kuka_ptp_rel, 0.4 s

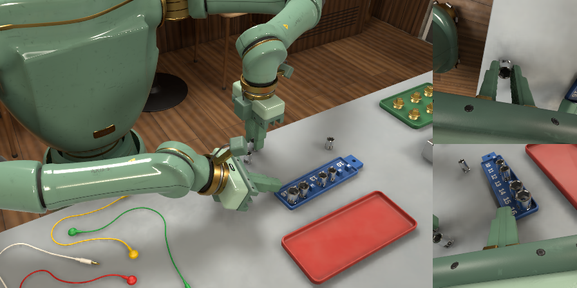R joints 95 12 -87 80 -102 30 -18, 630 155 24, 26 85 -46, 96 -29 0, 0. L joints 114 49 -91 115 129 -111 8, 511 208 26, 0 0 -100, 100 -6 0, 18. Torso joints 136. Camera 1001 -233 575, -62 44 -65, 58 82 0

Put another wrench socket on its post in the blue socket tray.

R: PTP_REL {A1 0.02, A2 0.05, A3 -0.01, A4 0.10, A5 -0.09, A6 -0.02, A7 0.12}
L: PTP_REL {A1 3.14, A2 -0.29, A3 0.10, A4 -0.77, A5 3.93, A6 -2.06, A7 0.66}
L: GRIP(0.0)
